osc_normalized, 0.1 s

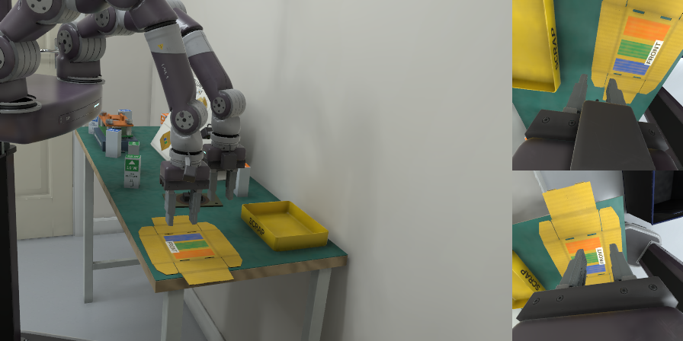R 453 -215 903, -1 0 -100, -88 -48 1, 41. L 511 -54 907, 0 0 -100, -88 -48 0, 35. Base. Camera 669 -1253 1367, -6 95 -31, 99 10 10

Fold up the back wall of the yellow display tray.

[0.000, 0.024, -0.124, -0.002, -0.001, 0.006, 0.54, 0.050, 0.036, -0.131, 0.002, -0.004, -0.001, 0.79, 0.000, 0.000, 0.000]
